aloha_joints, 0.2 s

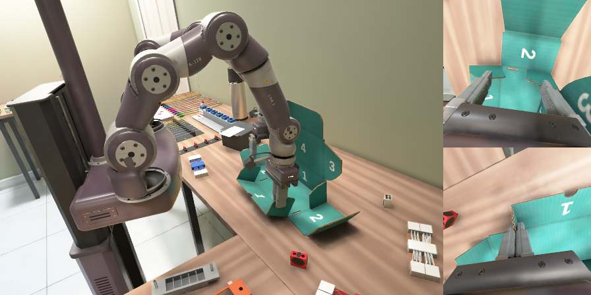R joints -5 32 27 100 0 27 -1, 400 -159 947, -10 -1 -99, -11 99 0, 6. L joints -15 29 38 76 4 43 -72, 445 71 974, -12 -2 -99, 99 11 -12, 93. Torso joints 797. Base. Camera 173 -792 1461, 12 89 -44, 97 -20 -13
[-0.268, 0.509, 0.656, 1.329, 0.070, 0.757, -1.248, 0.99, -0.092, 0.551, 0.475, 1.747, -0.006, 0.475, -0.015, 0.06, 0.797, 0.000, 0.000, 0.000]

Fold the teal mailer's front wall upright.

[-0.261, 0.554, 0.646, 1.299, 0.085, 0.794, -1.266, 1.00, -0.093, 0.708, 0.389, 1.573, -0.002, 0.739, -0.008, 0.00, 0.796, 0.000, 0.000, 0.000]
